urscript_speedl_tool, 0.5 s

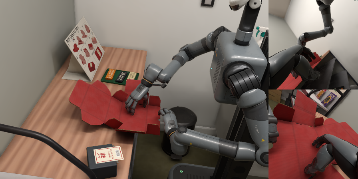R 77 914 1154, 0 100 0, -77 0 -64, 79, tips 16 0 124, 28 95 124, 6 96 123, -17 95 121. L 221 917 1077, -21 61 77, 14 79 -59, 46, tips 17 -16 124, 26 -78 125, 6 -78 124, -15 -79 121. Base. Camera 931, 3 56 82, 100 -6 0

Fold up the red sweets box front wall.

speedl(in_tool([0.000, 0.000, 0.000, 0.00, 0.00, 0.00]), a=5) # right
rq_move(48) # right
set_thumb([0.000, 0.000, 0.000]) # right
set_index([0.000, 0.000, 0.000]) # right
set_middle([0.000, 0.000, 0.000]) # right
set_ring([0.000, 0.000, 0.000]) # right
speedl(in_tool([-0.097, -0.014, 0.033, -0.04, -0.30, -0.25]), a=5) # left
rq_move(133) # left
set_thumb([0.000, 0.000, 0.000]) # left
set_index([0.000, 0.000, 0.000]) # left
set_middle([0.000, 0.000, 0.000]) # left
set_ring([0.000, 0.000, 0.000]) # left
set_base([0.000, 0.000, 0.000])
